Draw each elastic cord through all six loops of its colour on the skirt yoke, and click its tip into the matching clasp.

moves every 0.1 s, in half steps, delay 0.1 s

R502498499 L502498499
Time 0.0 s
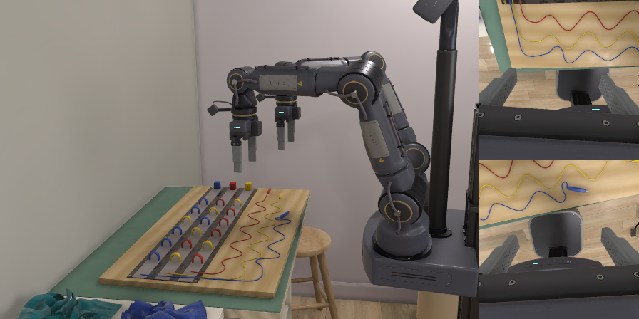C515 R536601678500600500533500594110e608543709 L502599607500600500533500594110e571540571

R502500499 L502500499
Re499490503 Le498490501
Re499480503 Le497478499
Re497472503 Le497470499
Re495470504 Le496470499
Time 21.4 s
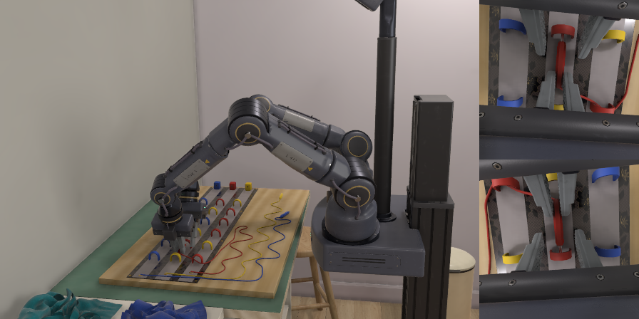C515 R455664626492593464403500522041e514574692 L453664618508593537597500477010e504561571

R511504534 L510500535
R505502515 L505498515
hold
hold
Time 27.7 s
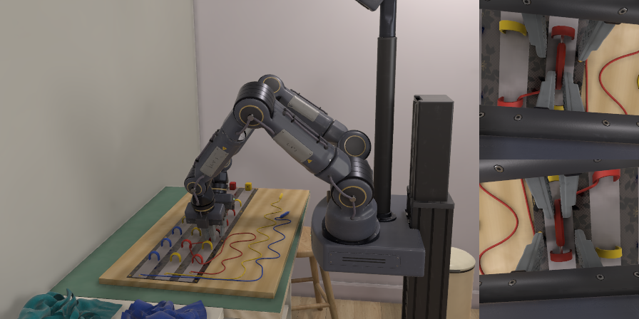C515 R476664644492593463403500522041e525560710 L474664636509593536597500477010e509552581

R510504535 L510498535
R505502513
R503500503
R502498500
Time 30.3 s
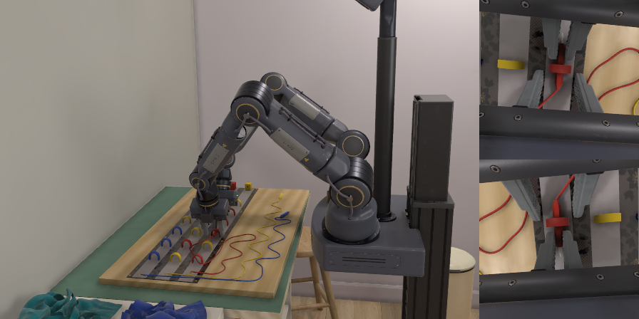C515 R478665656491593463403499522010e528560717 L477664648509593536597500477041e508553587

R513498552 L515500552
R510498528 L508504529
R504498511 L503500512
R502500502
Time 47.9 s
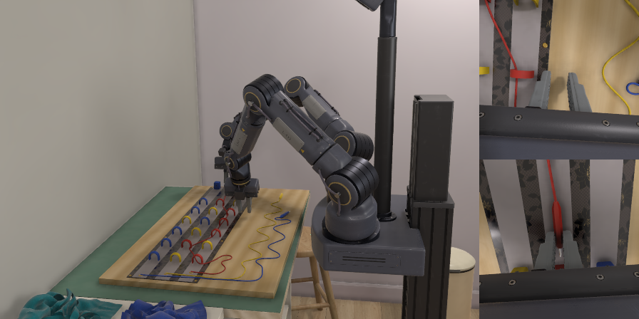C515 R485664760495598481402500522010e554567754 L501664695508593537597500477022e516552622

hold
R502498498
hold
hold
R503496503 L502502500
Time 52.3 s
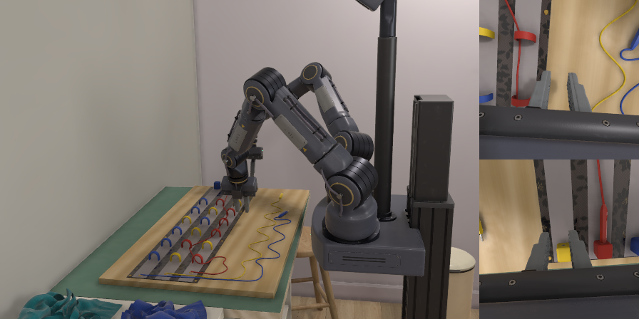C515 R504654761495598480403499523025e570555752 L499658682508593537598501478022e517547610

R601508464494500499500 L484494428
R599512464 L484494428
R587516467496498501500 L488496435
R572516472 L490496445
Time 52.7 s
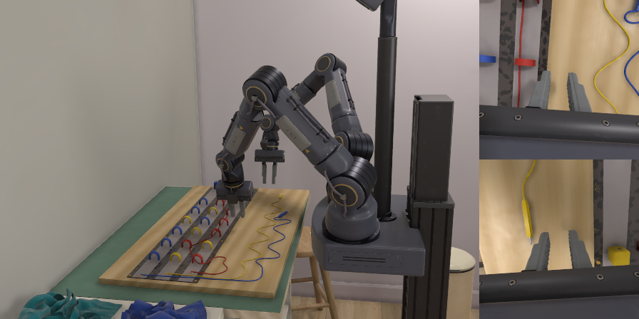C515 R527657753494597477403500523025e583547747 L495656665508593537598501478022e516545598

R551514481498500500500 L492496461
R534510487 L495498475
hold
R505500497 L501498496
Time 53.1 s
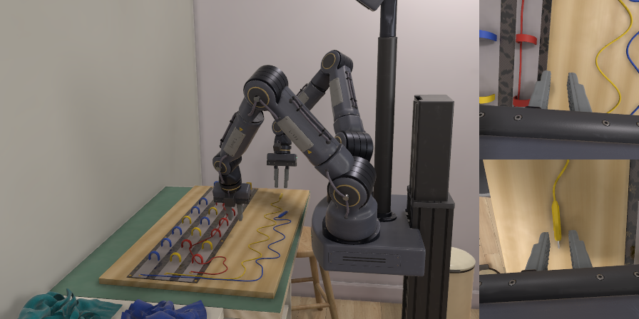C515 R536660749494597476402499522025e588544745 L493656658508593537597500478022e516544592

hold
R502498498
R502500498
R502508498
R502518500498500500500
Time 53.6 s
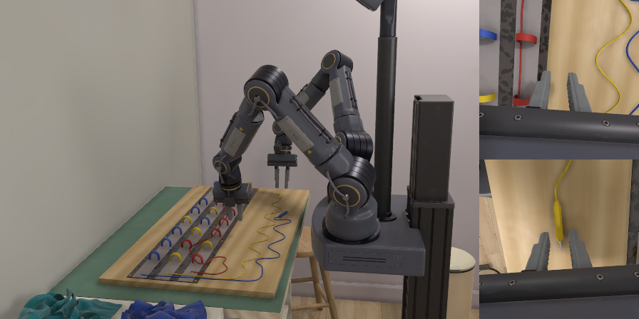C515 R536660749494597475402499522025e588544745 L493656658508593537597500478022e516544591

R502526500
R502528502
R502522500
R502514498
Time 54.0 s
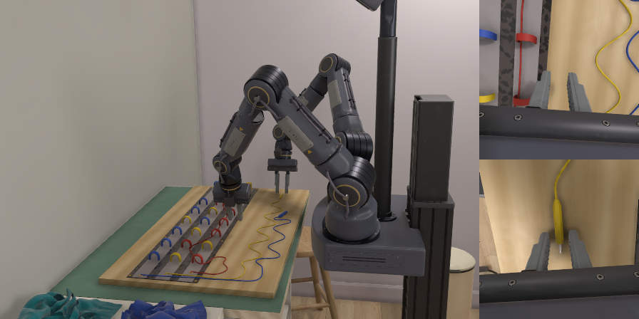C515 R537666750494596474402500522025e586547748 L493656658508593537597500478022e516544591

hold
R502500498
hold
hold
R502498498500500500475
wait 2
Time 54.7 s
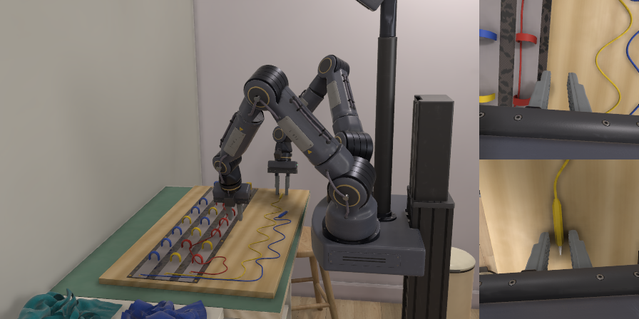C515 R537667749494596474402500522025e586548749 L493656658508593537597500478022e516544591

hold
hold
hold
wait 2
R497476488 L497500478502500500519
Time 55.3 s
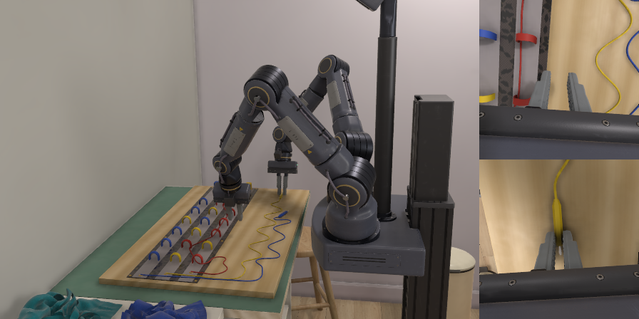C515 R537667749494596474402500522010e586548749 L493656658508593537597500478022e516544591

R489456476 L492500455
R469452449 L485500432504500499500e504500452
R450464427 L482500418504500499500
R437480417 L481500412504500499500
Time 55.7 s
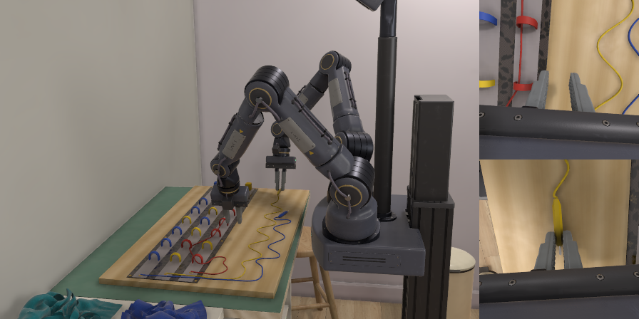C515 R533660744494597475402500522010e586544745 L491656650508592538597501478034e517544585

R431492415 L481500410506500499500
R430498413 L481500410506500499500
R430498411 L483500410504500499500
R435498408 L483500410504500499500
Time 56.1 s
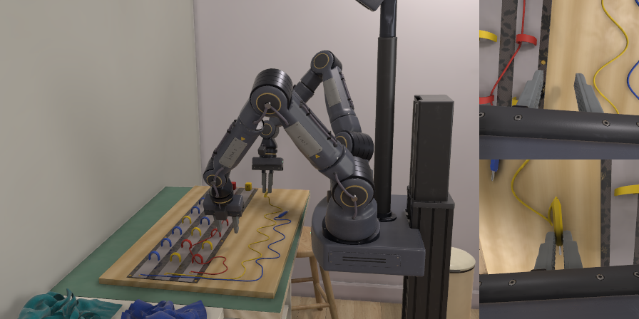C515 R519658727494597475402500522010e577544743 L487656632509591542598500478041e519545571

R441498406e436514489 L481500410506500499500
R448498401e437512483 L481500410
R454498399e435510475 L481500412504500499500
R464500397 L481504414504500499500
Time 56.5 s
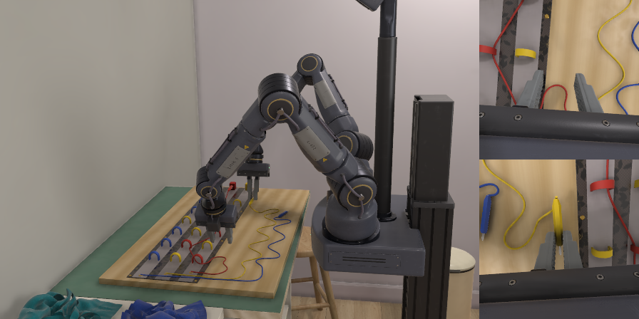C515 R506658707494597475402500522010e563547740 L483656613510589545597500478041e523546560

R469500394 L481506414504500499500
R475500393 L486510423
R477500392 L488512435502500500500
R476500391 L490512455
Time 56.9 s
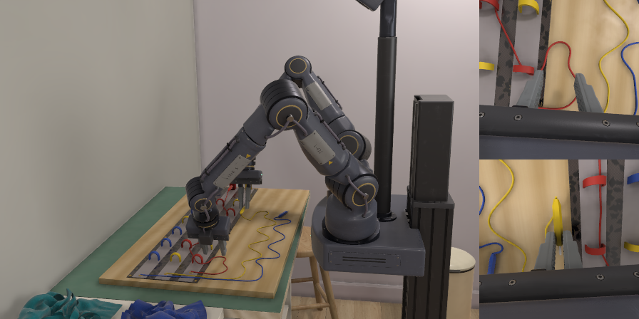C515 R499658685494597475402500522010e550548732 L479658596510588547597501478041e524549552

R476500391 L494508473
R476500391 L499504488
R477500394
R477500394
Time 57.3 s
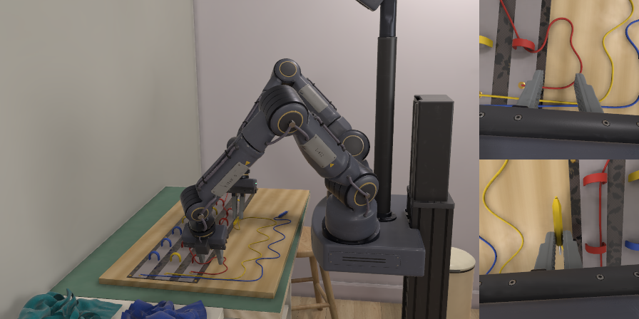C515 R494659662494597475402500522010e538549718 L477660589511587548597500478041e524552549

R477500394
R477500392
R476500391
R477500392
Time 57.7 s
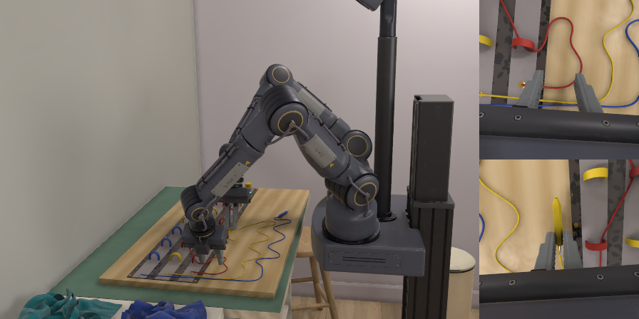C515 R488659639494597475402500522010e529552702 L477660589510587548597500478041e524552549

R477498392
R477498392
R478500396
R480500406
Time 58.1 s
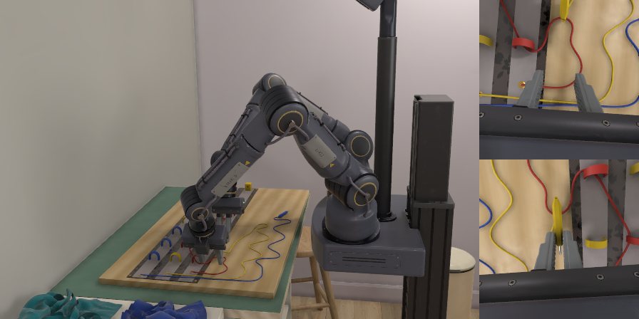C515 R483659616494597475402500522010e524558685 L477660589510587548597500478041e524552549

R484500424
R490498445
R494498464
R497498486
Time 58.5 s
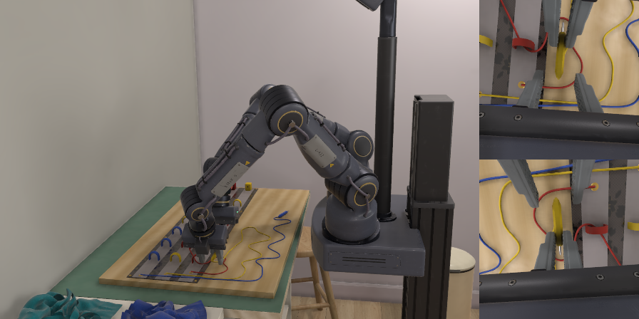C515 R479660599494597475402500522010e521565671 L477660589510587548597500478041e524552549

R500498498
R502498502
hold
hold
hold
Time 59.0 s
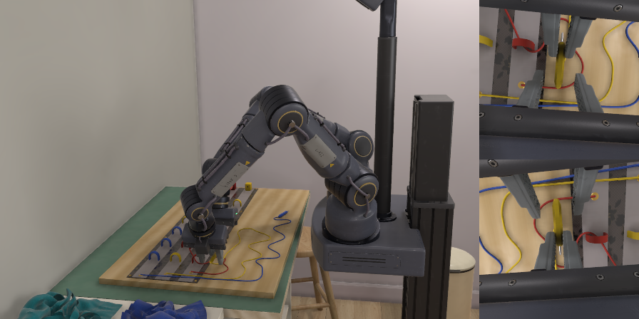C515 R479659597494597474402500522010e521566670 L477660589510587548597500478041e524552549

R501498504 L503498503
R501498506
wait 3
L503500503500500500460
L503500505
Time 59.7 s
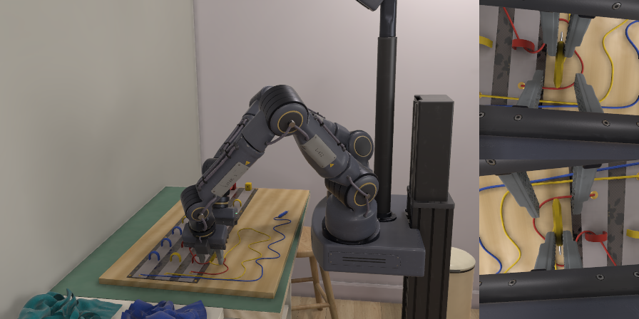C515 R479659598494597474402500522010e521566670 L477660589511587548597500478041e524551550

hold
hold
hold
hold
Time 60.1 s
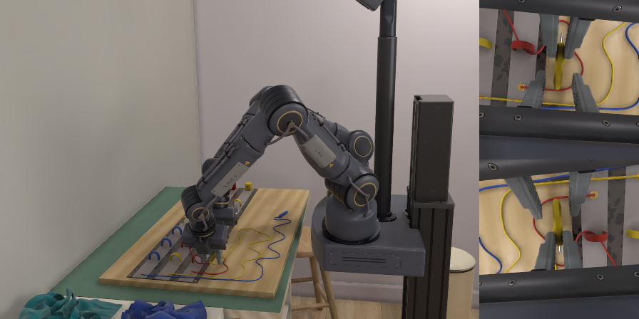C515 R479659598494597474402500522010e521566670 L477660589511587548597500478034e524552550

hold
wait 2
R500498502500502500531
hold
hold
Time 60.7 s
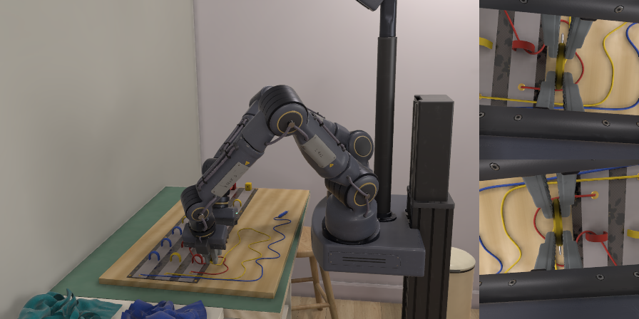C515 R479659598494597474403500522010e521566670 L477660589511587548597500478010e524552550

hold
hold
hold
R501492504 L496500493
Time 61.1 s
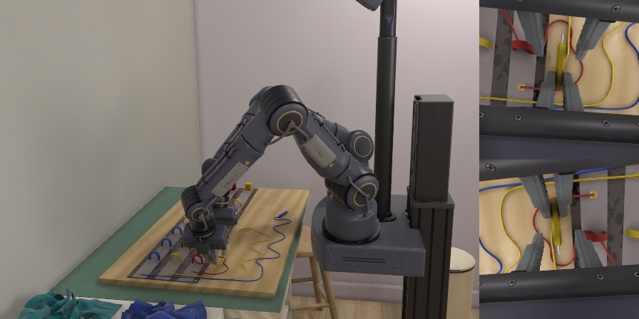C515 R479659598494597475403500523041e521566670 L477660589511587548597500478010e524552550

R497476513498500502500 L487502476
R480470523497500503500 L464506467
R458478534494500501500 L434508471
R439492540492500500500 L411510486
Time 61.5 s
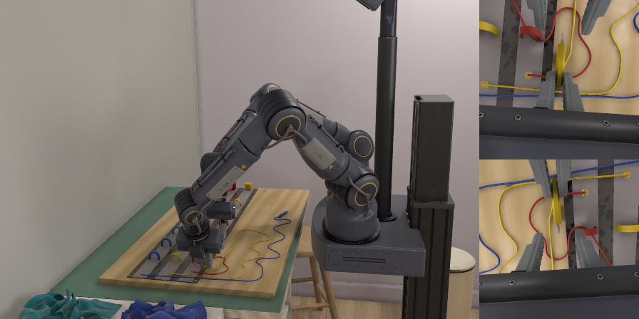C515 R476655601493596473403499523041e522564673 L472661584511587548597500478010e522554548

R431498539492500502500 L401508507
R431500539492500502500 L406506520
R433500539490500502500 L423504523
R439502538490500502500 L445506522
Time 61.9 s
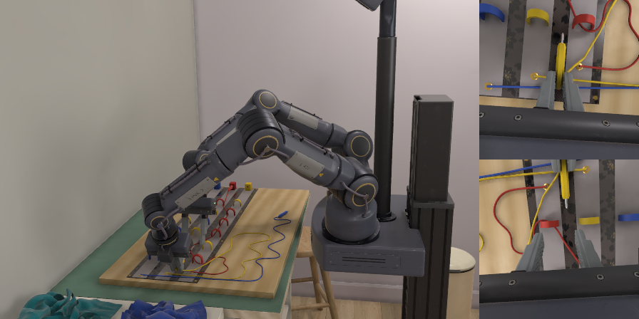C515 R461655609493594468403500523041e517570680 L452663585511587548597500477010e511565551

R451500529 L472508524
R469504517497500503500 L492506530
R488512503 L505502534
R497524495 L511500541
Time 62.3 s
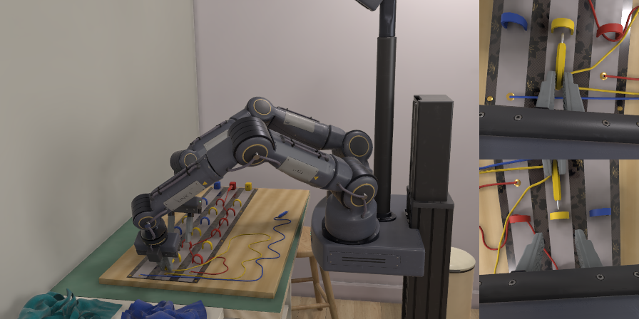C515 R452656614491593464403500522041e514576683 L446665591511587548597500478010e505570555

R499534488 L515498550
R499534486 L513498552
R500528490 L511498543
R499514496 L507498525
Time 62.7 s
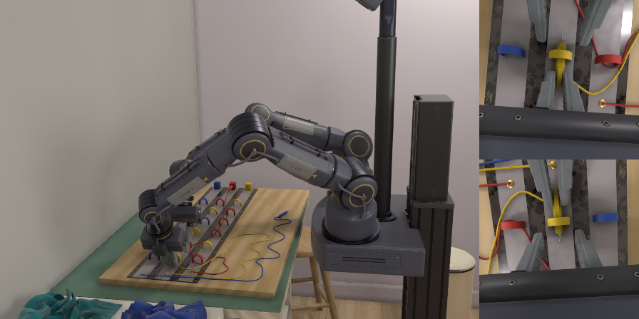C515 R451663611491593464403500522041e512580681 L449665600511587548597500478010e505568558

R502506500 Le496498511
L503498503
hold
hold
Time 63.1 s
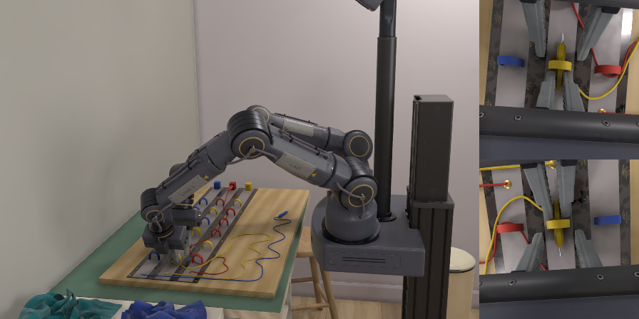C515 R451665611491593464403500523041e512582680 L449665603511587548597500478010e504567560

R502498502500500500460
hold
hold
hold
hold
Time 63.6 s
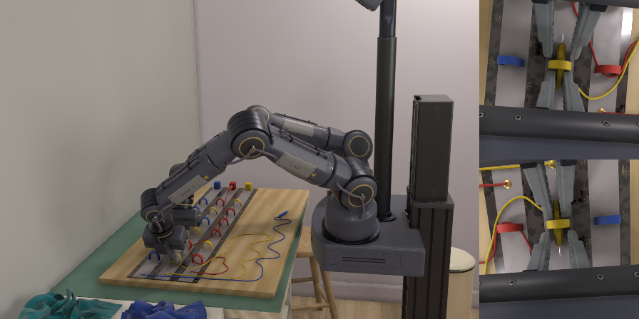C515 R451665611491593464403500523016e512582680 L449665602511587548597500478010e504567560

hold
hold
hold
L502498502500500500531
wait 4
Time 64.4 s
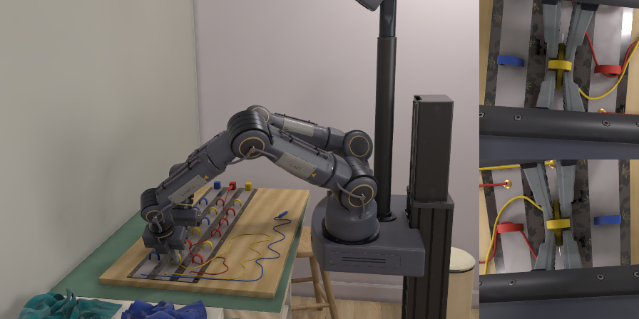C515 R451665611491593464403500522010e512582680 L449665603511587548597500478015e504567560

hold
hold
hold
R506498517 L506494517495500503500
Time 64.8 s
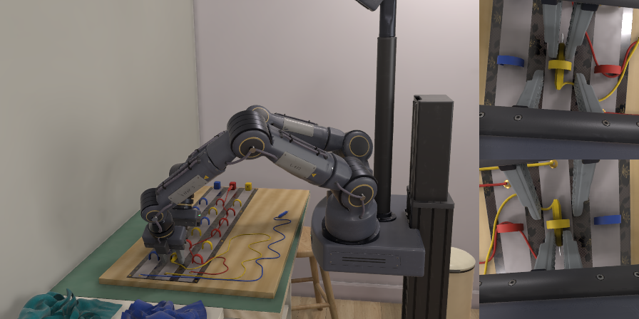C515 R451665611491593464403500523010e512582680 L449665603511587548597500478041e504567560

R512498547 L512492545486500503500
R515496560 L515492560482500504500
R514496554 L515498552484500503500
R509498533 L511500530490500502500
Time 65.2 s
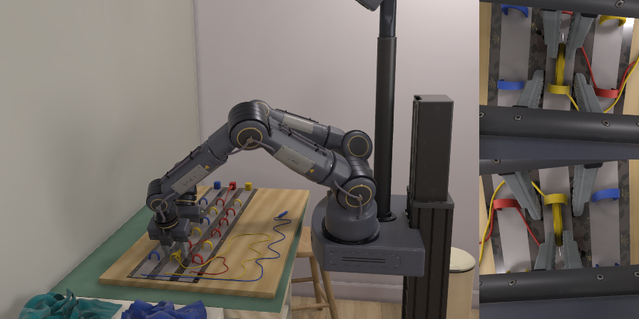C515 R453665619491593463403500523010e513579687 L451664611509591540597500478041e504563566

R505498513
hold
hold
hold
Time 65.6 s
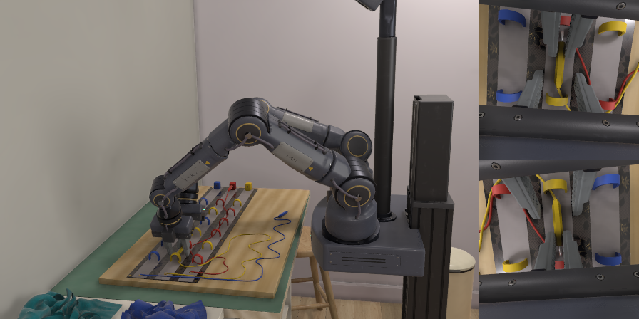C515 R454664622491593464403500522010e513577690 L452665613508593537597500478041e504561569

R510492500 L510494500500500500460
R520488498e504492509 L520488498
R536484494 L536484494
R547486492 L547486492
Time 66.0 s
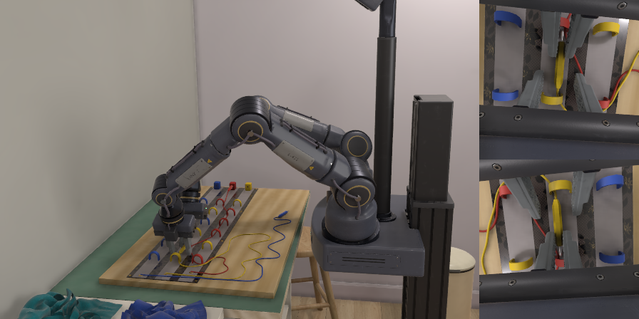C515 R456663621491593464403500523010e514576691 L454663613508593537597500478033e506560569

R557490488 L557492488
R557500488 L557500488
R543508491 L543508491
R530510496 L530512496
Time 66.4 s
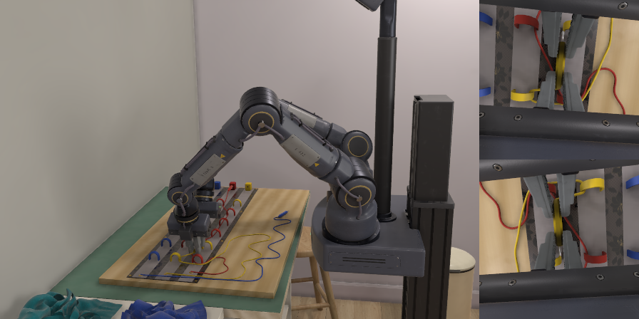C515 R467662619491593464403500523010e517569692 L465663610508592537598500478010e512554566

R516508499 L516508499
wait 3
R502498502500500500531
hold
hold
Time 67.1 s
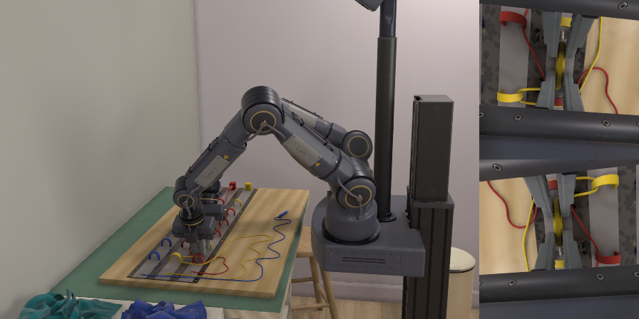C515 R469664618491593464403500523010e517568691 L468664610508592537597500478010e512554565

hold
hold
hold
hold
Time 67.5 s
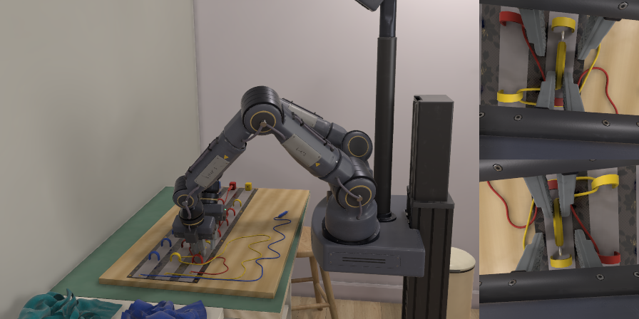C515 R469664618491593464403500523041e517568691 L468664610509592537597500478010e512554565

hold
R506498519 L506500519
R513498550 L513504550
R516498566 L517504568
R514502556 L515500558
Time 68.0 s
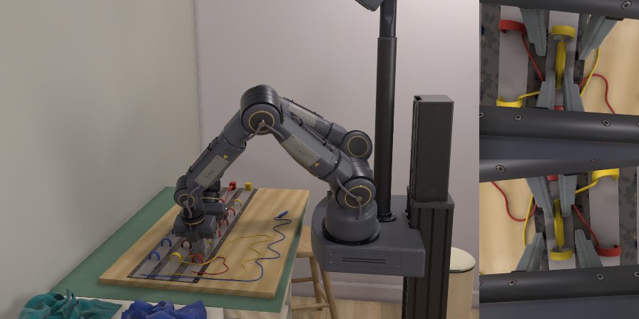C515 R470664623491593464403500523041e518567695 L468665614509592537597500478010e511554567

R510504535 L511498534
L505498513
R503500503
hold
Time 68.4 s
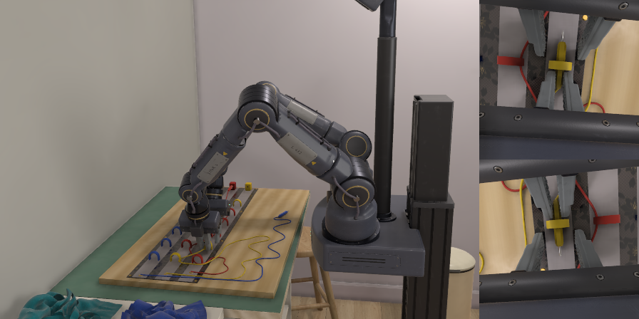C515 R472664631491593463403500523041e520565701 L470665623508593537597500478010e510553571

hold
R502500500500500500460
R502502500
hold
hold
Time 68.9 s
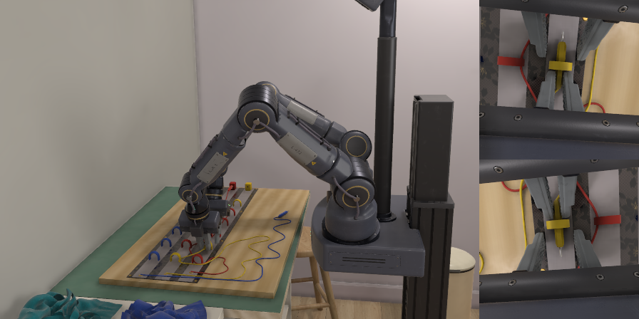C515 R472665631492593464403500523039e520566701 L470665623508593537597500478010e510553571

hold
hold
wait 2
L502500502500500502531
hold
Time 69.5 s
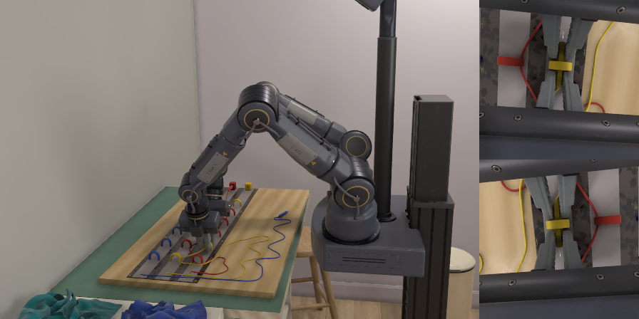C515 R472665631491593464403500523010e520566701 L470665623509592537597500478010e510553571

hold
hold
hold
hold
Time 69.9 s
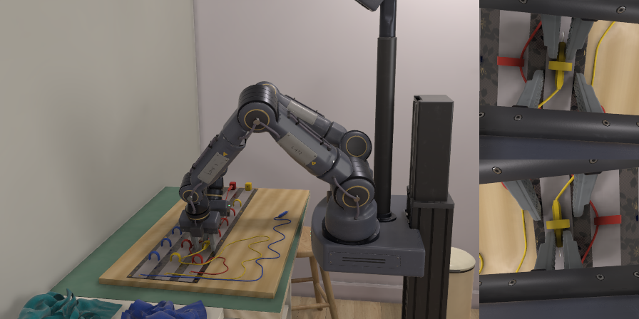C515 R472665631492593464403500523010e520566701 L470665623508592537597501478041e510553571

R506498517 L506496517
R512498545 L512492545
R515498558 L517494560
R515498552 L515500552498500500500
